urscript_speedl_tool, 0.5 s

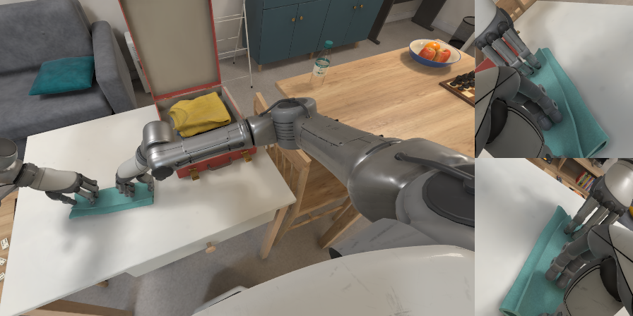R -306 651 354, -1 100 -1, -98 -1 -19, 39, tips 14 23 134, 25 79 135, 7 78 135, -11 79 131. L -484 660 322, 2 100 1, -98 2 -19, 39, tips 14 -23 134, 25 -79 135, 6 -78 135, -11 -80 131. Base. Head -24 53. Camera 683, 0 80 60, 100 0 0

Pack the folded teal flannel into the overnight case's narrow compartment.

speedl(in_tool([0.000, -0.001, 0.010, 0.00, 0.00, 0.00]), a=5) # right
rq_move(158) # right
set_thumb([0.000, 0.000, 0.000]) # right
set_index([0.000, 0.000, 0.000]) # right
set_middle([0.000, 0.000, 0.000]) # right
set_ring([0.000, 0.000, 0.000]) # right
speedl(in_tool([0.000, 0.000, -0.005, 0.00, 0.00, 0.00]), a=5) # left
rq_move(157) # left
set_thumb([0.000, 0.000, 0.000]) # left
set_index([0.000, 0.000, 0.000]) # left
set_middle([0.000, 0.000, 0.000]) # left
set_ring([0.000, 0.000, 0.000]) # left
set_base([0.000, 0.000, 0.000])
set_head([0.00, 0.00])
